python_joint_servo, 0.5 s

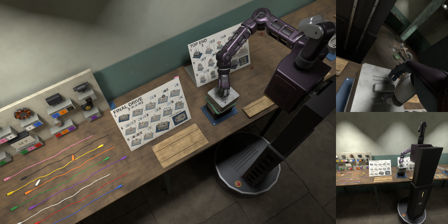R joints 90 8 -112 103 122 -48 -69, 298 111 226, 0 1 -100, -81 58 1, 40, tips 12 13 104, 21 65 106, 5 66 106, -9 34 55, -18 33 49. Torso joints 799. Base. Camera -128 792 1407, 40 -27 -88, -64 -77 -5
arm.servo_j([1.569, 0.146, -1.946, 1.801, 2.125, -0.846, -1.202])
arm.gripper.move(0.040)
arm.move_thumb(0.012, 0.013, 0.104)
arm.move_index(0.021, 0.065, 0.106)
arm.move_middle(0.005, 0.066, 0.106)
arm.move_ring(-0.009, 0.034, 0.055)
arm.move_little(-0.018, 0.033, 0.049)
torso.move(0.799)
base.move(0.000, 0.000, 0.000)

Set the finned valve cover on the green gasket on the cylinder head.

arm.servo_j([1.614, 0.185, -2.004, 1.898, 2.041, -0.677, -0.969])
arm.gripper.move(0.038)
arm.move_index(0.020, 0.065, 0.105)
arm.move_middle(0.006, 0.065, 0.105)
arm.move_little(-0.018, 0.033, 0.050)
